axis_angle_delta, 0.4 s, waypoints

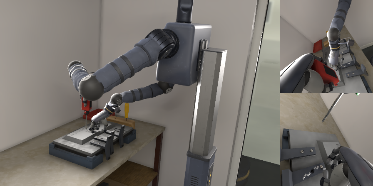R 470 52 109, -1 -1 -100, 70 71 -1, 7, tips 18 31 106, 18 63 108, 6 43 74, -10 40 66, -22 39 59. L 456 177 330, 0 -2 -100, -26 97 -2, 36, tips 15 -22 124, 20 -73 125, 5 -73 125, -12 -69 122, -28 -69 109. Base. Camera -423 1335 794, 43 -86 -27, -88 -47 7

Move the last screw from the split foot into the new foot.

right position: 0.1 0.5 -0.5; rotation: 0.45 -0.89 0.09 0.2; gripper: 0.7; thumb: 0.0 0.0 0.0; index: 0.0 0.0 0.0; middle: 0.0 0.0 -0.1; ring: 0.0 0.0 0.0; little: 0.0 0.0 0.0
left position: 0.0 0.0 0.1; gripper: 2.1; thumb: 0.0 -2.9 -0.9; index: 0.0 1.8 -0.4; middle: 0.0 0.9 -0.2; ring: 0.0 0.5 -0.1; little: 0.0 0.0 0.0
base: 0.0 0.0 0.0
